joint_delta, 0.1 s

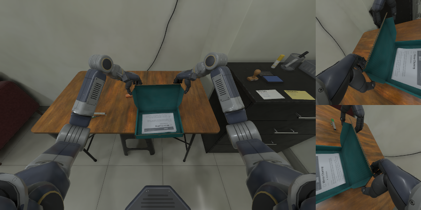R joints 22 62 -35 72 54 -87 -23, 615 -131 211, 1 2 -100, 69 72 2, 42, tips 14 17 124, 21 74 126, 4 74 125, -12 75 121, -27 77 109. L joints 23 59 -36 77 50 -88 -16, 604 129 211, 1 -2 -100, -75 66 -2, 42, tips 14 -18 125, 21 -74 125, 4 -74 125, -12 -75 121, -28 -77 109. Torso joints 529. Base. Head 0 48. Camera 113 0 638, 67 0 -75, 0 -100 0

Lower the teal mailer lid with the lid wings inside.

R492503499492505501491497t503504500m500500500r500500500l500500500 L493502499494503505493498t501498500i500501500m500500500 B500500500 E499500
